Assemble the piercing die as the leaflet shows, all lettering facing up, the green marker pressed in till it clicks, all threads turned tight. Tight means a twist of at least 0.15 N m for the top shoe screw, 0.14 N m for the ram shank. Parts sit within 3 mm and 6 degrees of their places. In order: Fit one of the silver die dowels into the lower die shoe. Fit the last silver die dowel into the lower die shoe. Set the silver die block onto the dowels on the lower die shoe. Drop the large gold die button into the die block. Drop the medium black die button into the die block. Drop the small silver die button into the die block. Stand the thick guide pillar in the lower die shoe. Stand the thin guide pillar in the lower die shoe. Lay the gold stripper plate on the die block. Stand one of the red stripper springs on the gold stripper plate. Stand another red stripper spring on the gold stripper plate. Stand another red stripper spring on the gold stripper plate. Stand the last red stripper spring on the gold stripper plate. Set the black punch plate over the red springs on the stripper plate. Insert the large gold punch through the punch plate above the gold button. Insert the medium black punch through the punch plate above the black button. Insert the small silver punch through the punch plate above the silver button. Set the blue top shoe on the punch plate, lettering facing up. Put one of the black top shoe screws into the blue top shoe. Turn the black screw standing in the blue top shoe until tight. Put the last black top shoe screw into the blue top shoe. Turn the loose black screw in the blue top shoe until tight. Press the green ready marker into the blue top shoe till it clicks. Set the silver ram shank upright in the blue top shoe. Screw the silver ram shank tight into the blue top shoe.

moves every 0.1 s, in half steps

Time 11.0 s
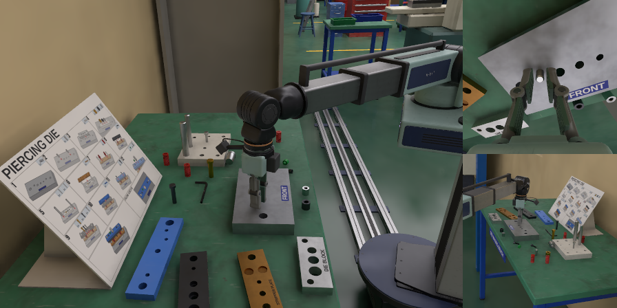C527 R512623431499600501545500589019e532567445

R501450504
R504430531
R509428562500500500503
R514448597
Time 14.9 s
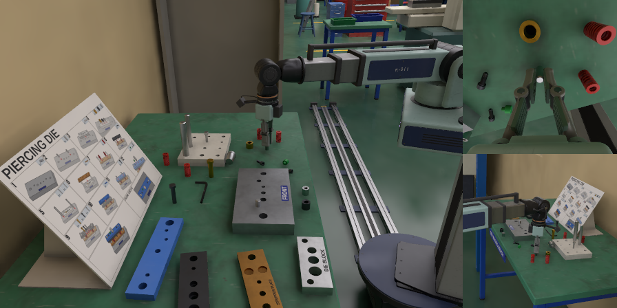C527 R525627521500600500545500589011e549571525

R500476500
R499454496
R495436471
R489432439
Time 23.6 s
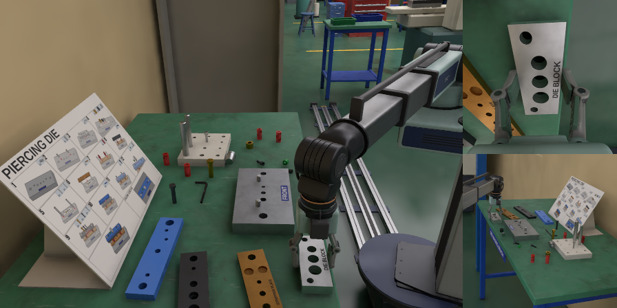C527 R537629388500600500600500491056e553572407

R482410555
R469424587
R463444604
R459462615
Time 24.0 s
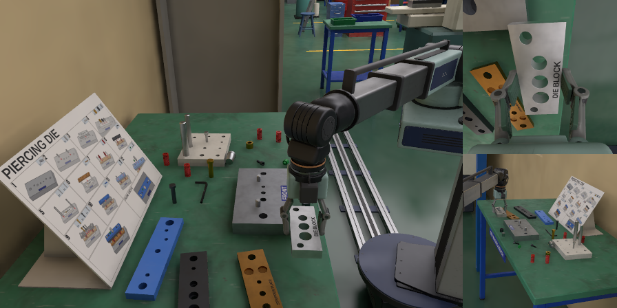C527 R532617400500600500600500491056e549562419

R458468619
R458468619
R460470619
R458472619
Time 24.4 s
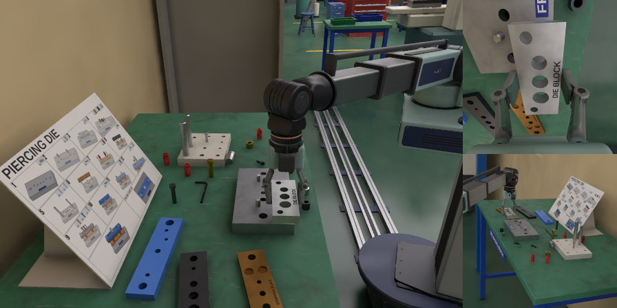C527 R525613421501600500600499491056e544558437

R458472619
R459482615
R463498606
R476522572502498501500
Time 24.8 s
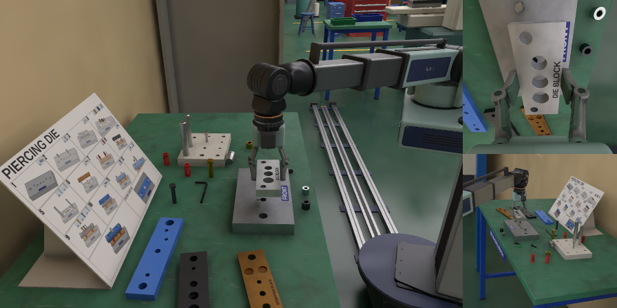C527 R518610441500600500600500491056e538556455

R488536536
R499530510
hold
hold
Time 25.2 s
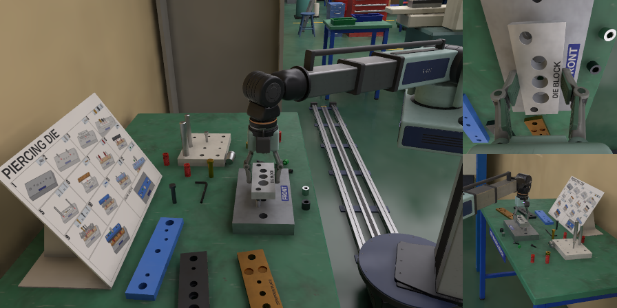C527 R516616446500600501600500492056e537561459

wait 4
R502492501
hold
hold
R500494500
R500498500498502499500
R500502500
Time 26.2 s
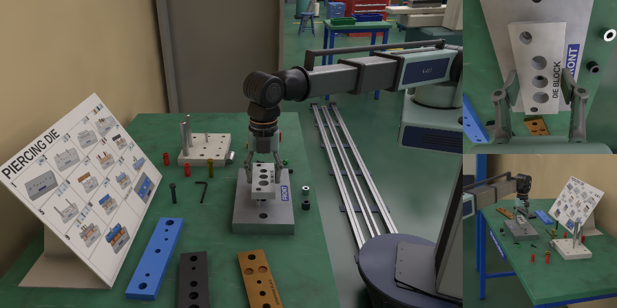C527 R516616446500600500600500492056e537561459

R500504500
R500504500
R502506501
R502506501
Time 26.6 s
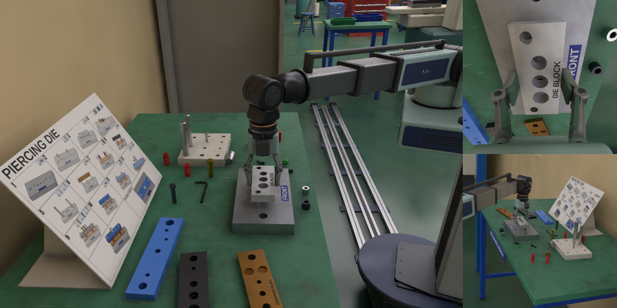C527 R516618445501600500600499492056e537563459

R502506501
R500506500
R500508500
R500508500
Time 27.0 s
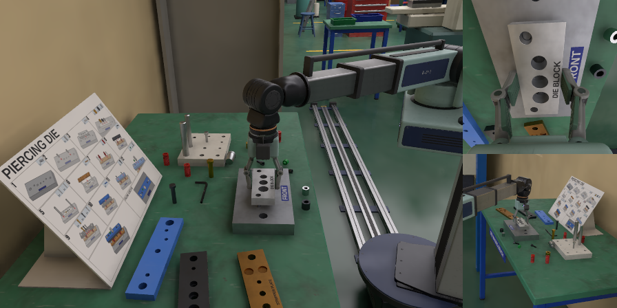C527 R516621445500600500600499492056e537565459

R502506501
R502504501
hold
hold
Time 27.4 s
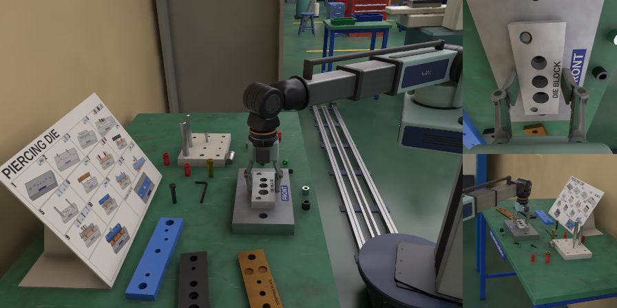C527 R516623445500600500600499492056e537567459

hold
hold
hold
R500500500499500502512
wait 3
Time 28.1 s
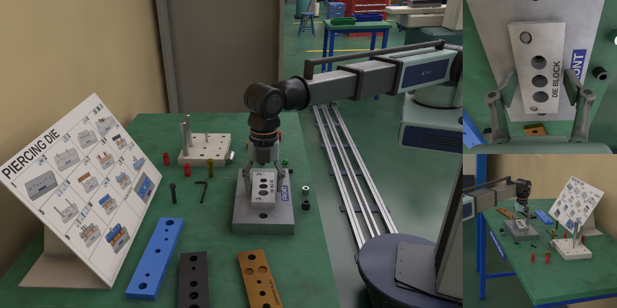C527 R516623445500600499600500492068e537567459

R500502500
hold
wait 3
R500502500
hold
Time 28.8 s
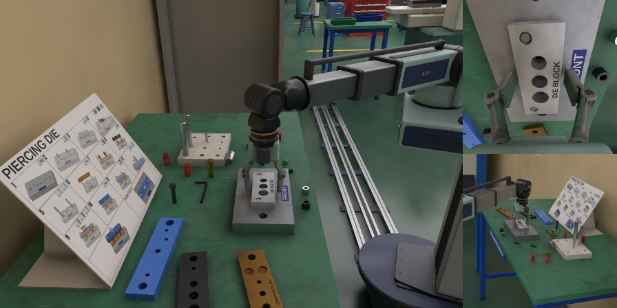C527 R516623445500600499600500492068e537567459

hold
hold
R500472500
R498446506500500500497
R497426533
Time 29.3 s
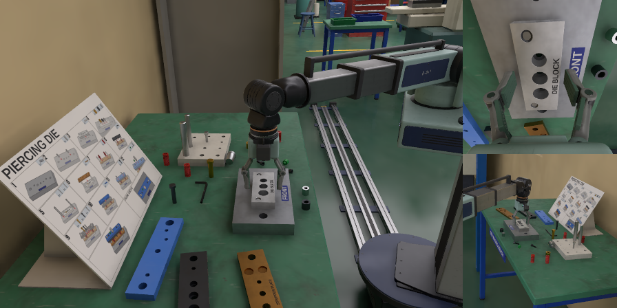C527 R516619446500600499600500492068e537564459

R495430566501500498493
R494452601
R491480621500500500496
R491500634
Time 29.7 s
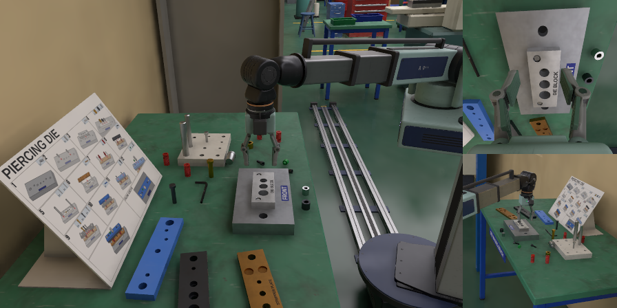C527 R515610460500600499600500492057e537556472

R492508637502500501496
R492508638
R492508638502500501496
R490508638
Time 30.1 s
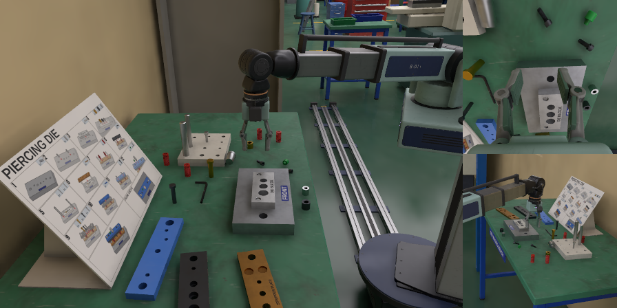C527 R513611484500600500600500492049e537557493

R490508636500500500496
R490508636
R490510636503500499496
R490516636
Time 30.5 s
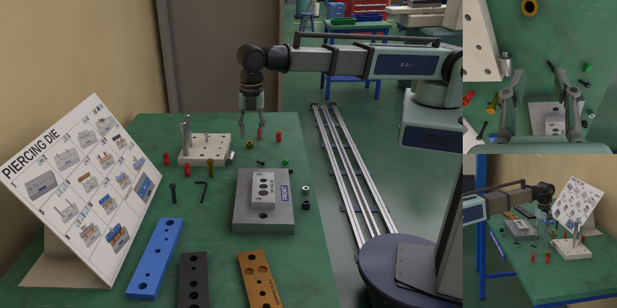C527 R512613508500600499600500492040e536559514

R492524626
R495540591
R496548549
R499540516
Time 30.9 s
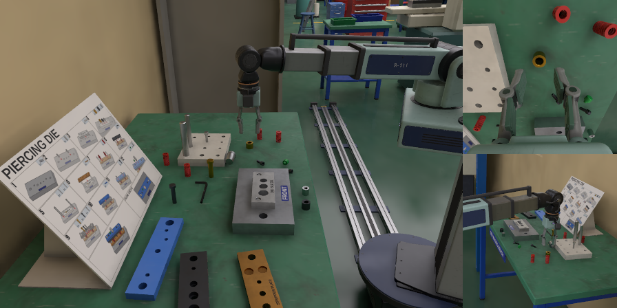C527 R511619525500600500600500492040e535564528

hold
hold
hold
hold
R501516498500500500497
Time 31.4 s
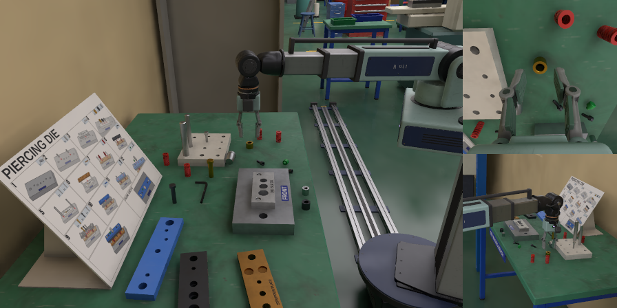C527 R511621526500600500600500492040e535566528

R501530498
R501538498
R500534500
R500522500
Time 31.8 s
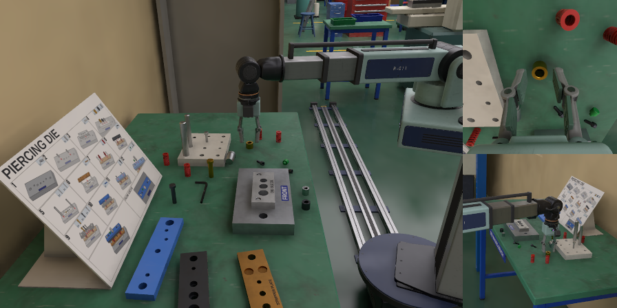C527 R511626526500600500600500492037e535571528

hold
hold
hold
R500500500500498500477
hold
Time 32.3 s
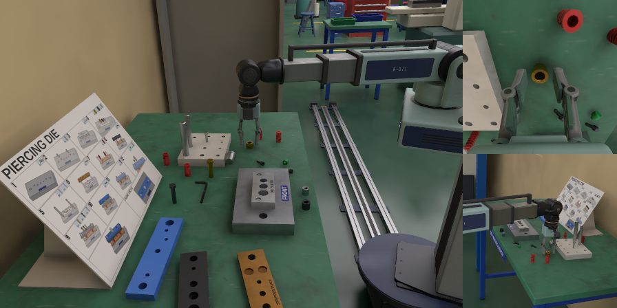C527 R511628526500600500600500492037e535572528

hold
hold
hold
hold
R500496500
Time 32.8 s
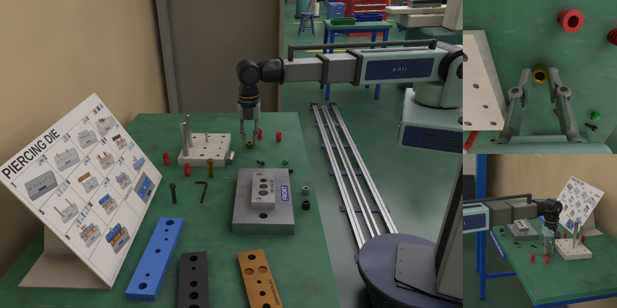C527 R511628526500600500600500492023e535572528

R500476500
R500450494
R501432466
R504430432
